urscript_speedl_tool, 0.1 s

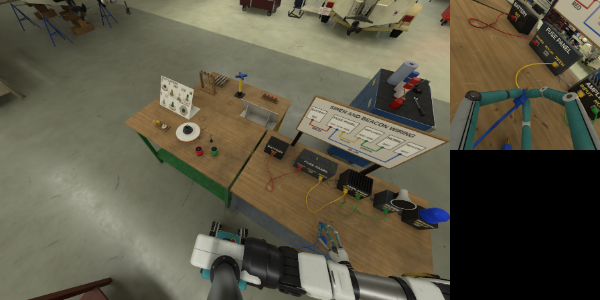R 599 1039 107, 4 44 90, 99 -11 1, 7, tips 0 -12 199, 6 3 197, -8 8 199. Base. Camera 1124, -1 84 54, 100 1 0

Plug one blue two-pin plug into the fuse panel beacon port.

speedl(in_tool([0.111, -0.001, 0.195, 0.10, 0.14, 1.02]), a=5)
rq_move(255)
set_thumb([0.000, 0.000, 0.000])
set_index([0.000, 0.000, 0.000])
set_middle([0.000, 0.000, 0.000])
set_base([0.000, 0.000, 0.00])
